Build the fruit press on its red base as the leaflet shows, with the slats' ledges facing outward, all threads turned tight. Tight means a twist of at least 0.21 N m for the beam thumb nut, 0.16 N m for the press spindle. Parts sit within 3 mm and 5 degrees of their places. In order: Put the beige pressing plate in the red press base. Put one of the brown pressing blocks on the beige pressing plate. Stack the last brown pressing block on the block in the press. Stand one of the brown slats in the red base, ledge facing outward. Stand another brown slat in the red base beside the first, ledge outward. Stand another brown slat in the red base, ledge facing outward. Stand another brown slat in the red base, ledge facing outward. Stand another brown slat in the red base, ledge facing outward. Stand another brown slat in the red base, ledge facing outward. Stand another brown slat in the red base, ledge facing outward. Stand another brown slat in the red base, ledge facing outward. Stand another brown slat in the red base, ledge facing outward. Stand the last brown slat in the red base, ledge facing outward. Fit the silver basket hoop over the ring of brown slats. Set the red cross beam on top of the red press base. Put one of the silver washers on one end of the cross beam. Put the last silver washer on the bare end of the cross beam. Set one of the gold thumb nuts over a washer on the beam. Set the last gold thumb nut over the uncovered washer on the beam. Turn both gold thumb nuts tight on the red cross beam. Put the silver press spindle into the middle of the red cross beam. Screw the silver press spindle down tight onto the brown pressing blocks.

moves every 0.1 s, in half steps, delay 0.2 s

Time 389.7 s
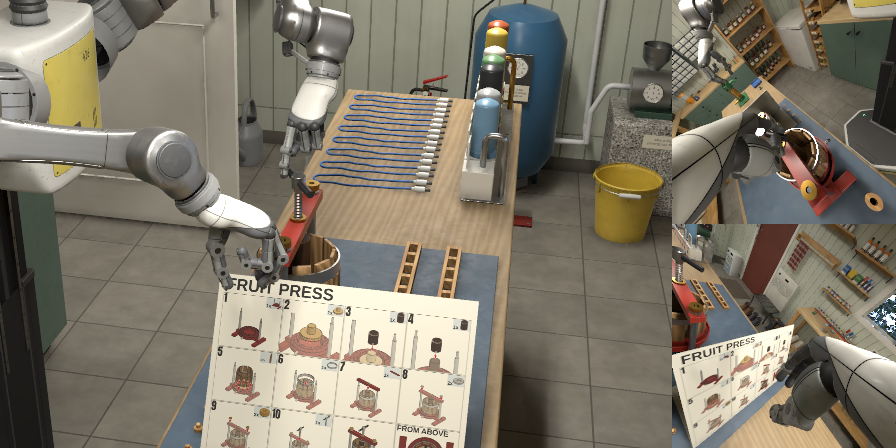C527 R473688573500600500597500525033t514526635i526575635m507575635r489544571e365620544 L493692696506599516534483593000t527415602i531378630m506456570r490460563e470602784

L486488489e500488482
L488478488i499508502e497484484
L490468492i500501500e496486491
L493464495i501494498e495490497
L496470499i502490497
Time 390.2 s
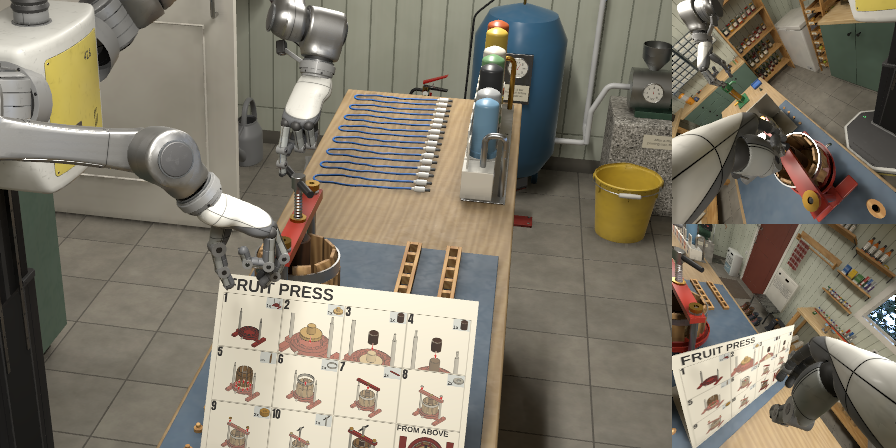C527 R474688574500600500597500525033t514526635i526575635m507575635r489544571e365620544 L490689693506598516534483592000t527415602i529394635m506456570r490460563e469599782

Li502490497
L499496504
hold
hold
L498488509500496500500
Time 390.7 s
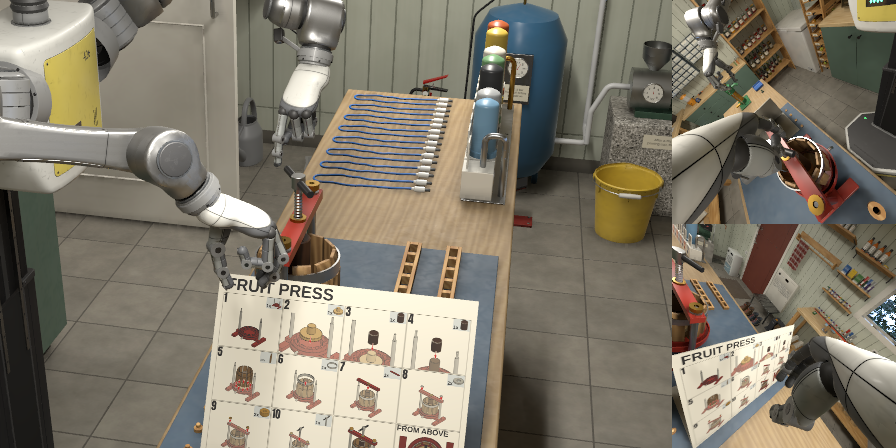C527 R474688573500600500597500525033t514526635i526575635m507575635r489544571e365620544 L490684692506598516534483593000t527415602i531382631m506456570r490460563e468597782

L498470521498490500500
L504462550496480501500
L511470586496468501500e451490575
L516486613494456501500e437494594
L518496625492446502500e426504602
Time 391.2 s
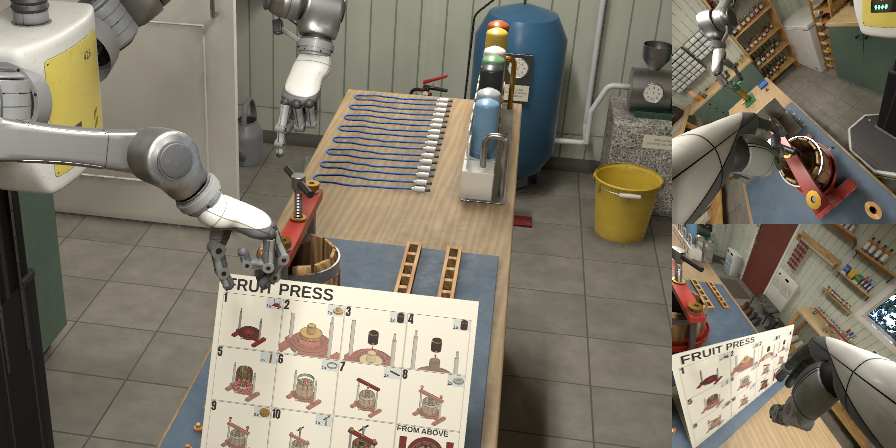C527 R474689573500600500597500525033t514526635i526575635m507575635r489544571e365620544 L491679698504599515524484596000t527415602i531382631m506456570r490460563e461595792

L517508629492440500500e420514603
L515516630494436499500e415524598
L511520628493434497500e410536595
L506522627493434495500e407562598
L502522624495438495500e406578592
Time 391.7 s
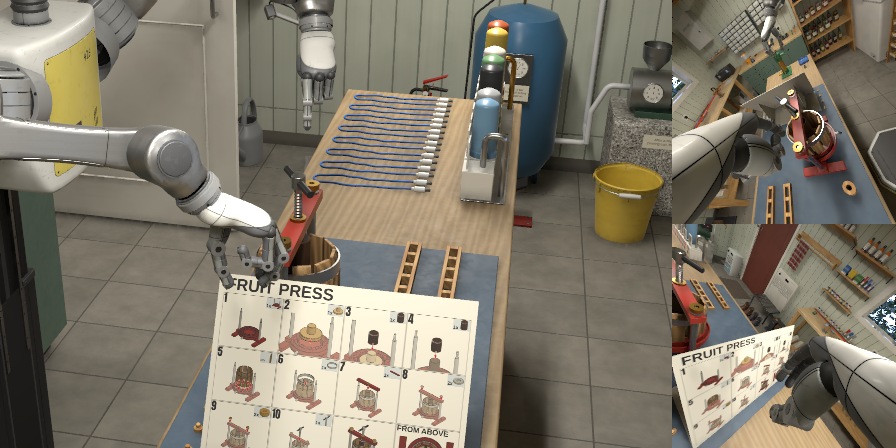C527 R474688574500600500597500525033t514526635i526575635m507575635r489544571e365620544 L495680731497600508472491596000t527415602i531382631m506456570r490460563e438600820

L500524626495440495500e402582580
L496522617497448494500
L492518604499458496500
L491512581499470496500
L492510563500480498500
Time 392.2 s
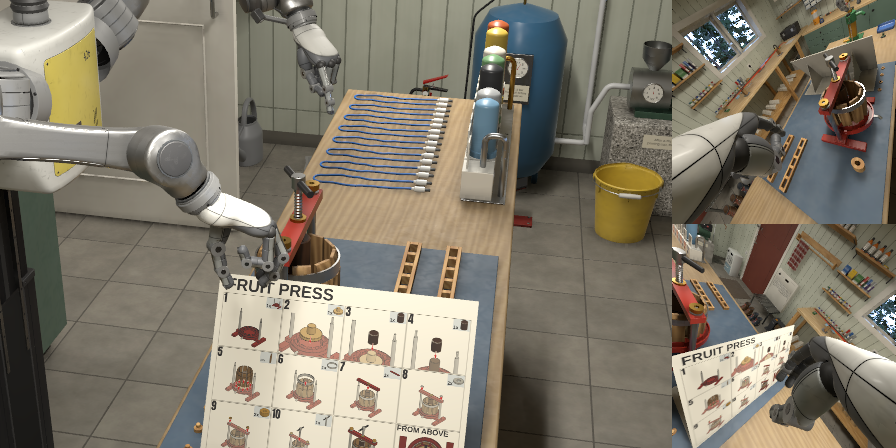C527 R474688574500600500597500525033t514526635i526575635m507575635r489544571e365620544 L495686762499600501428499569000t527415602i531382631m506456570r490460563e413619840

L493506538502488498500
L495502517
hold
hold
hold
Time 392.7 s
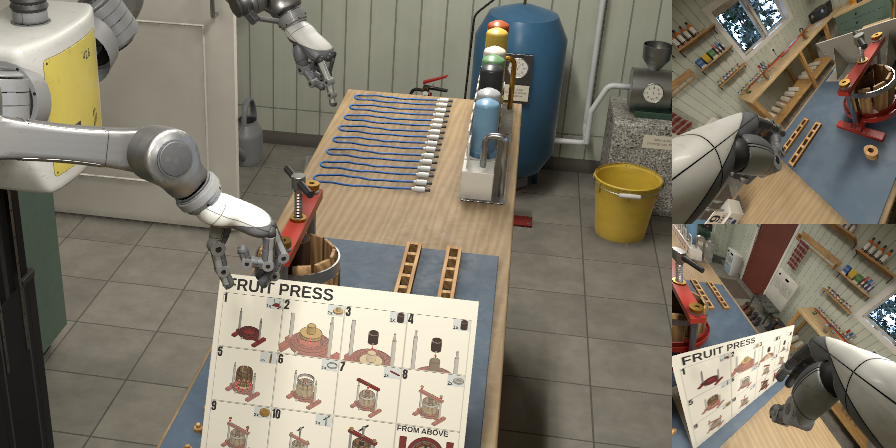C527 R474688574500600500597500525033t514526635i526575635m507575635r489544571e365620544 L494688774500600500419500558000t527415602i531382631m506456570r490460563e405624842

hold
hold
L496496499
hold
hold
hold
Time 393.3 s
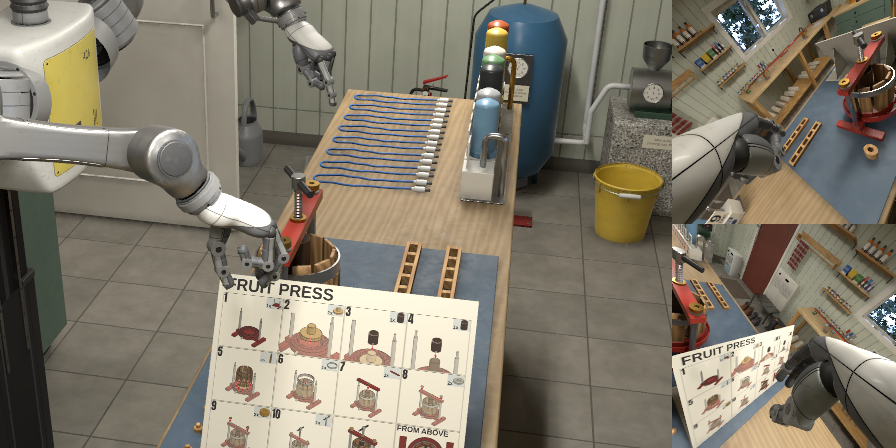C527 R474688574500600500597500525033t514526635i526575635m507575635r489544571e365620544 L494688773500600500419500559000t527415602i531382631m506456570r490460563e405623842

Lt499503503m500501500
Lt495518519i498502501m500504511
Lt490545532i496504503m500487545r500499503
Lt485573531i495506504m501450563r500499505
Lt486578514m501437552r500499505
Lt491553501i498503501m501447522r500498505
Lt496529495m501471502
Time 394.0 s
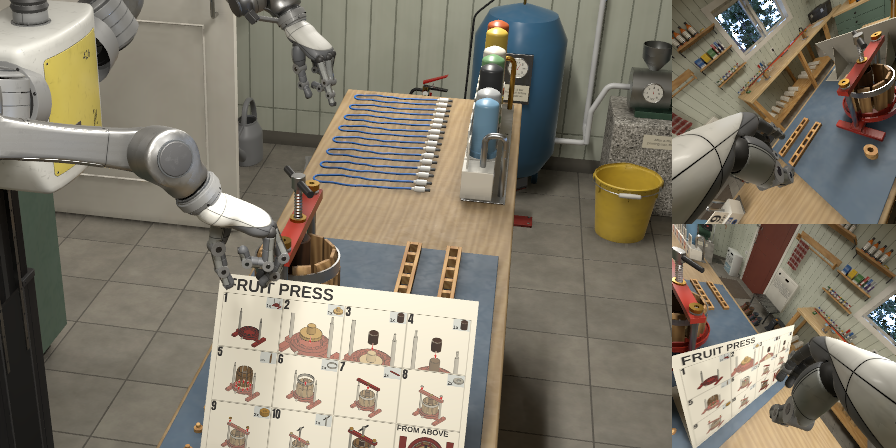C527 R474688574500600500597500525033t514526635i526575635m507575635r489544571e365620544 L494688773500600500419500559063t513482638i526387635m506419632r490459568e405623842

Lm501485500
Lr500499501
hold
hold
hold
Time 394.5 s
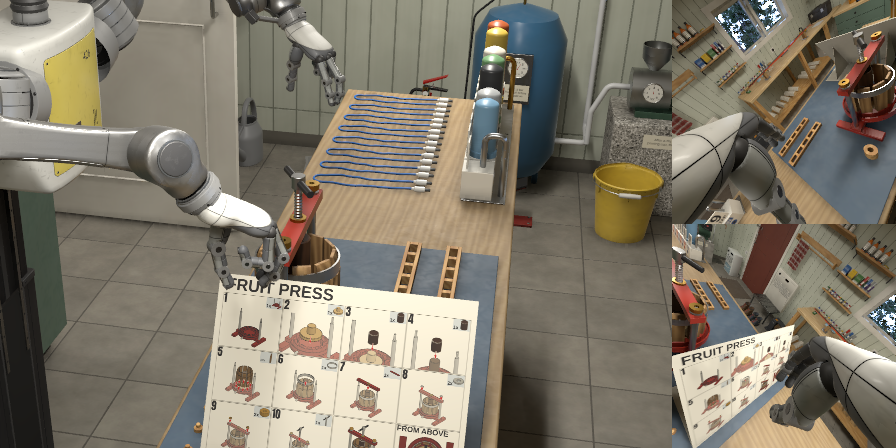C527 R474688574500600500597500525033t514526635i526575635m507575635r489544571e365620544 L494688773500600500419500559104t509510633i525388635m507387635r489457571e405623842

hold
hold
hold
hold
hold
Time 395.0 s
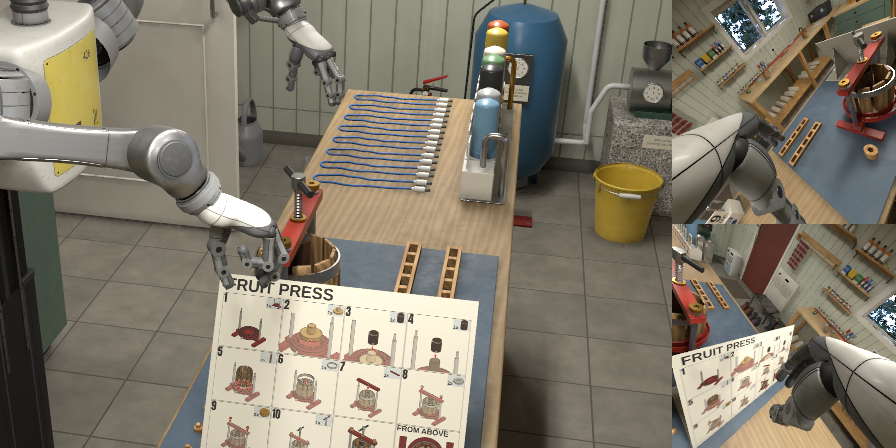C527 R474688574500600500597500525033t514526635i526575635m507575635r489544571e365620544 L494688773500600500419500559104t509511633i525388635m507387635r489456571e405623842

hold
hold
hold
hold
hold
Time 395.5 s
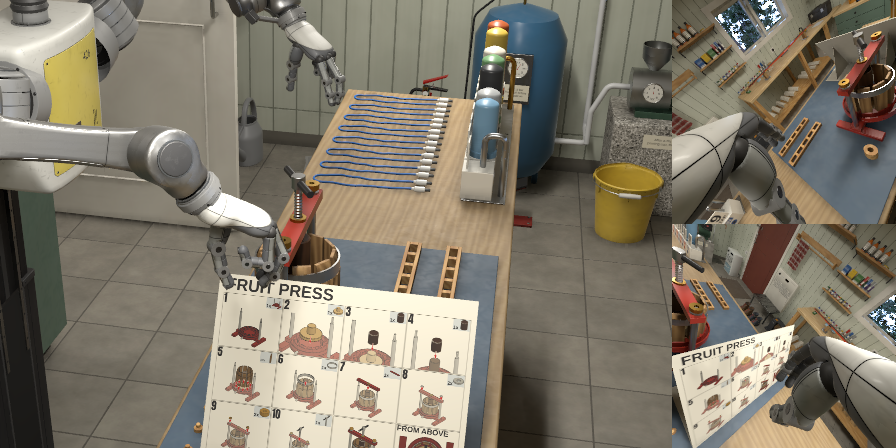C527 R474688574500600500597500525033t514526635i526575635m507575635r489544571e365620544 L494688773500600500419500559104t509511633i525388635m507387635r489456571e405623842

done
